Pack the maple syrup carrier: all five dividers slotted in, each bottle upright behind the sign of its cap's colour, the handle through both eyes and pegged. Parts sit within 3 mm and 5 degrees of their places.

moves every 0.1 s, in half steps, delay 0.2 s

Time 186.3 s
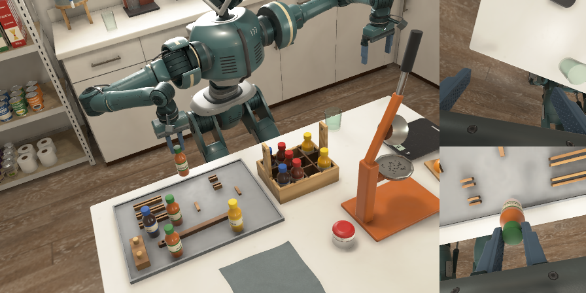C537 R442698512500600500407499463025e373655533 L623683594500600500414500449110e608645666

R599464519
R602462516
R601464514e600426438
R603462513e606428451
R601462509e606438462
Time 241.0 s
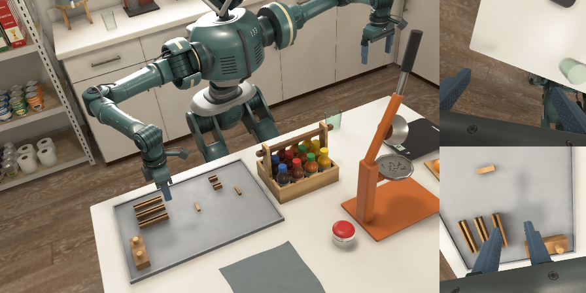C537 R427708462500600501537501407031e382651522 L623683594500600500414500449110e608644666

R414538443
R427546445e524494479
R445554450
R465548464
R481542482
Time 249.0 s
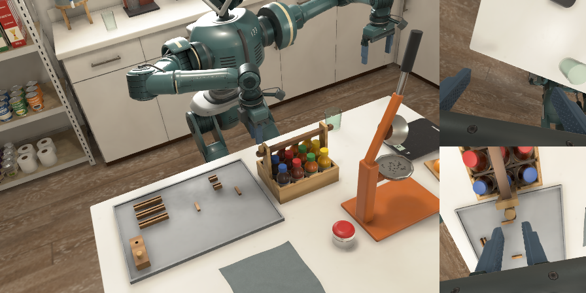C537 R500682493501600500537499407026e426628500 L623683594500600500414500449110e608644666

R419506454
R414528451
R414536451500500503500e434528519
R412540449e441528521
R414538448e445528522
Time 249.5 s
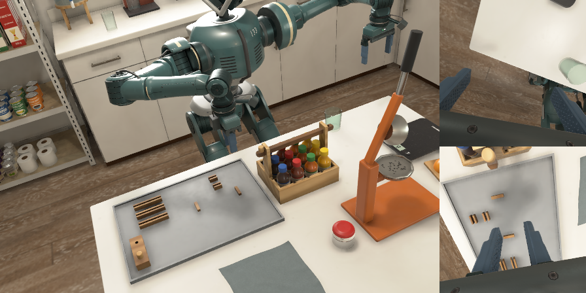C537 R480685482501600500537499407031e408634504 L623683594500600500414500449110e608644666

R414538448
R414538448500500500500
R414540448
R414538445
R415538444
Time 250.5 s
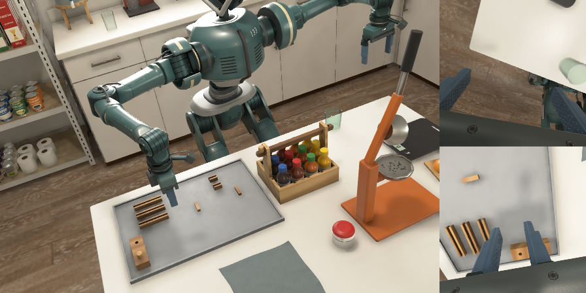C537 R434706453501600500537500407031e389648514 L623683594500600500414500449110e608644666

R426536435
R429540435501500501500
R440548438
R458554449
R475548466
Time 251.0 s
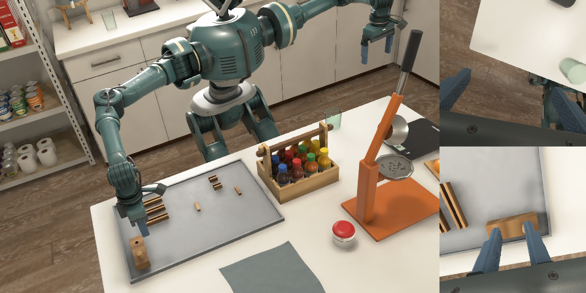C537 R414717436501600501537500407031e397650508 L623683594500600500414500449110e608644666

R490538482
R496520493
hold
hold
hold
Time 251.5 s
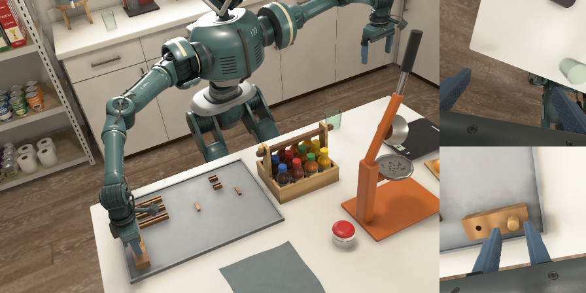C537 R410725431501600500537500407031e403654504 L623683594500600500414500449110e608644666

R500516500
R500532500499500501500
R500538500
R501536501
R500522500
hold
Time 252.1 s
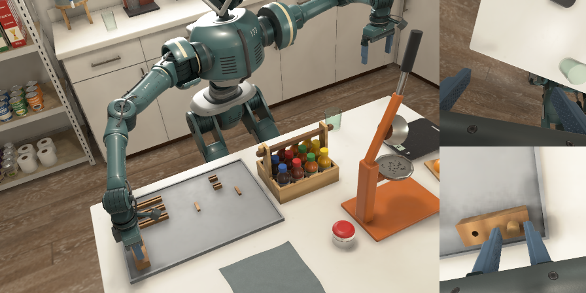C537 R410731431500600500537500407031e404657504 L623683594500600500414500449110e608644666

hold
R501500501500500500469
hold
R500500500
hold
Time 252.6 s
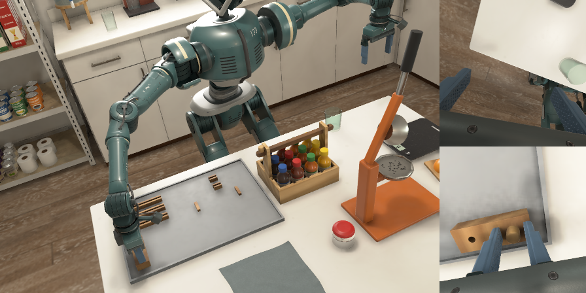C537 R410733431500600500537500407018e405658503 L623683594500600500414500449110e608644666

R500496500
R500484500
R501466499
R508440501
R518422505
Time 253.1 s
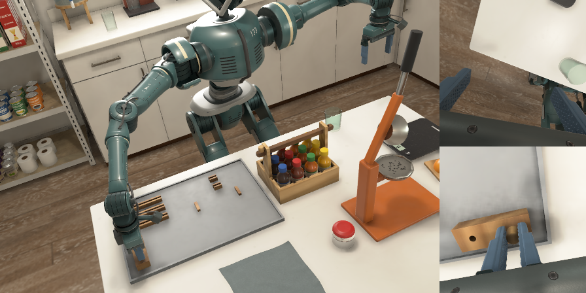C537 R410731431500600500537500407016e404656504 L623683594500600500414500449110e608644666

R540424515
R561440523e485468510
R582456532e491470508
R594466540
R597472543
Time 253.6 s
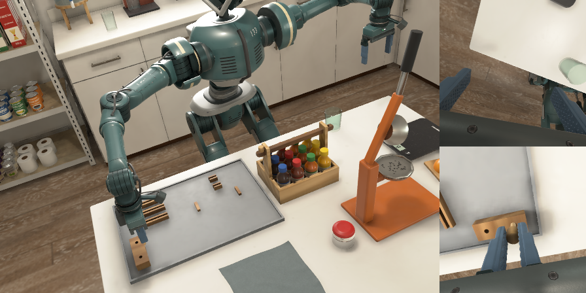C537 R421713434500600499537499407016e399647507 L623683594500600500414500449110e608644666

R596474545
R595474550
R592474549
R592474549
R595472552e528478489
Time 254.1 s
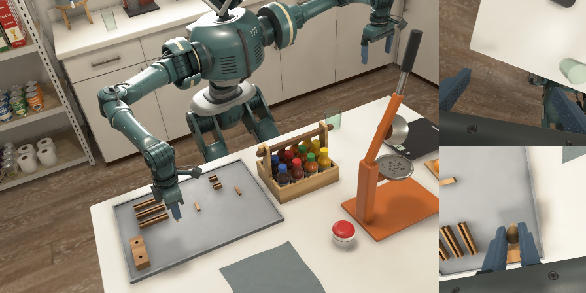C537 R447705447500600500537500407016e401644506 L623683594500600500414500449110e608644666

R595472552500500497500e530476489
R593474554e536480487
R590474554e545480484
R592472555e550476485
R592472555
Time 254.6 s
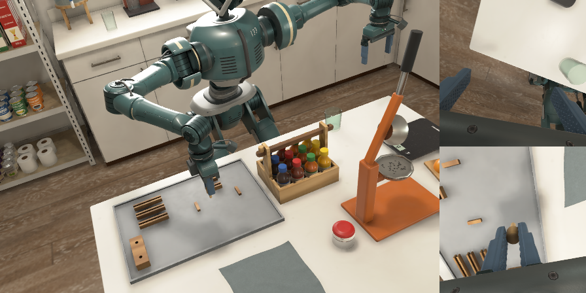C537 R472698461500600500537500407016e410638502 L623683594500600500414500449110e608644666

R590474556
R590474556
R589474555
R590474556e574474496
R589474558e575472500
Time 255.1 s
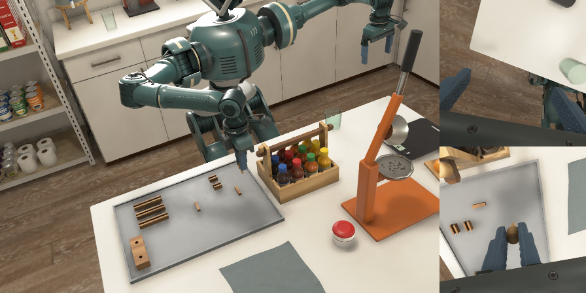C537 R497691475500600500537500407016e427632498 L623683594500600500414500449110e608644666

R589476558e578478503
R589476558e579482507
R589478558e581482513
R590476559
R590478559
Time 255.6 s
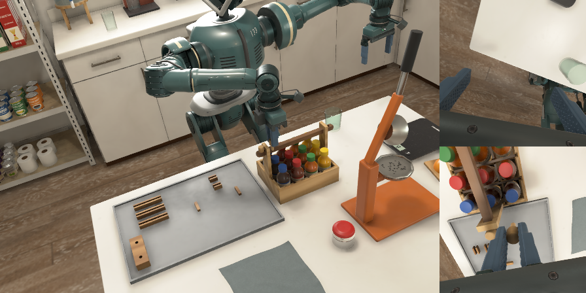C537 R521684491500600500537500407016e448626500 L623683594500600500414500449110e608644666

R591478561
R589480560
R589480560
R586492557
R580506554
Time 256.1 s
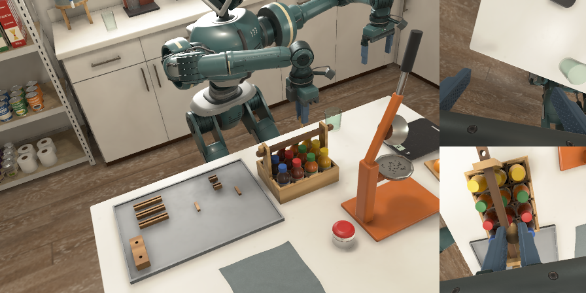C537 R545678507500600500537500407016e472624508 L623683594500600500414500449110e608644666

R564532545
R548552533
R530556519
R514542509
R504522502
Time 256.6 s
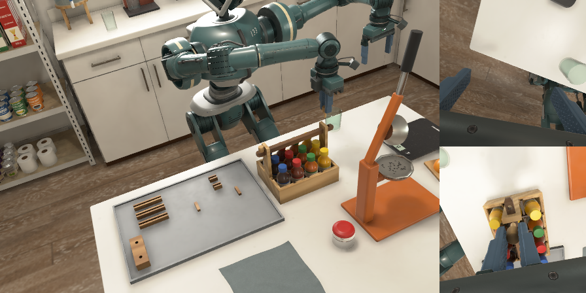C537 R563685519500600500537500407016e488630515 L623683594500600500414500449110e608644666

hold
R500500500
hold
R500500500
R499510501
R500522503
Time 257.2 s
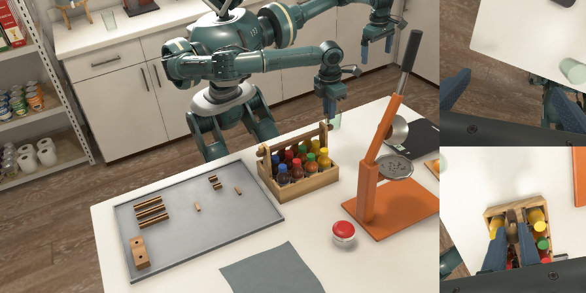C537 R564690519500600500537500407016e489631515 L623683594500600500414500449110e608644666

R500528500
R500526500e501506499
R499526501e501504499
R499530501
R499534501
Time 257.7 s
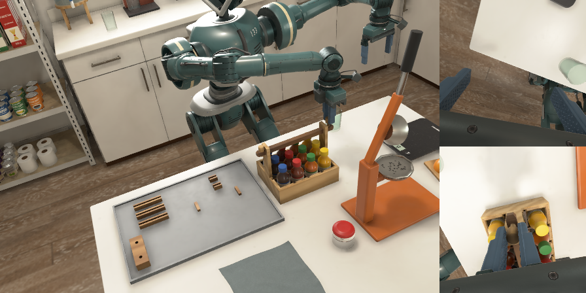C537 R564695519500600500537500407016e489633515 L623683594500600500414500449110e608644666

R500530500
R500520500
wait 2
R500510500
R500502500500500500510
R500500500
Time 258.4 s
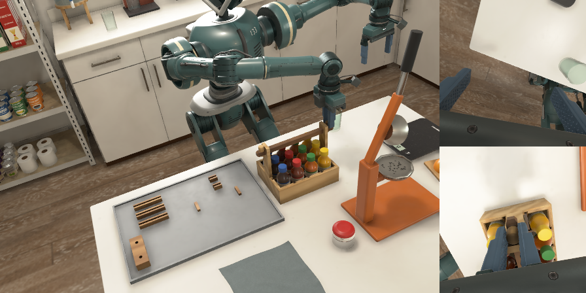C537 R564698520500600500537500407016e489635514 L623683594500600499414500449110e608644666

hold
hold
R500496500
R500488500
R499474501
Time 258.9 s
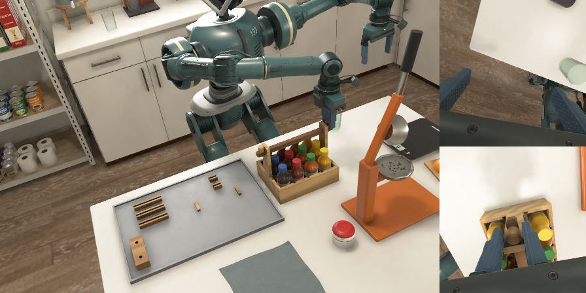C537 R564698520500600500537500407026e489634514 L623683594500600500414500449110e608644666

R493456504
R483444507500500500524
R462448515
R445458522
R432464529
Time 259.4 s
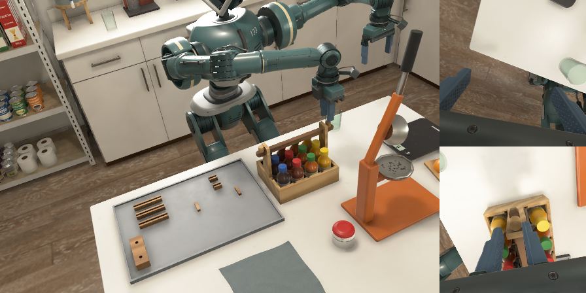C537 R561688521501600500537500407033e485628513 L623683594500600500414500449110e608644666

R425464530
R426466531
R432470529
R449478521
R468486512e475484498
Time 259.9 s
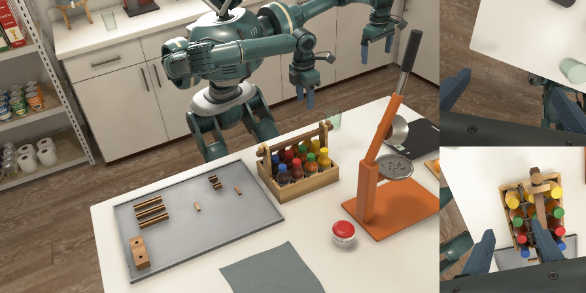C537 R541678530501600499537499407050e468619508 L623683594500600500414500449110e608644666

R486494505
hold
hold
hold
hold
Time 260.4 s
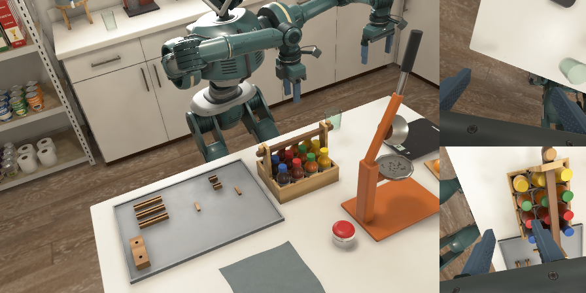C537 R537676531500600500537500407050e465617508 L623683594500600500414500449110e608644666

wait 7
R499500501
hold
hold
hold
hold
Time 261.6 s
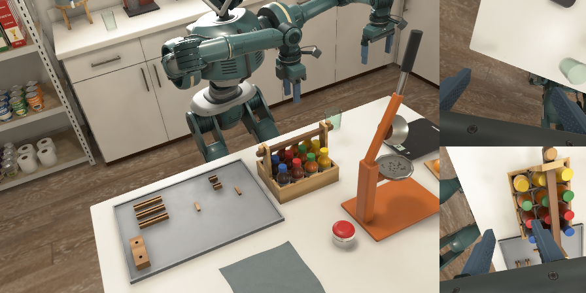C537 R536676531500600500537500407050e465617508 L623683594500600500414500449110e608644666

done
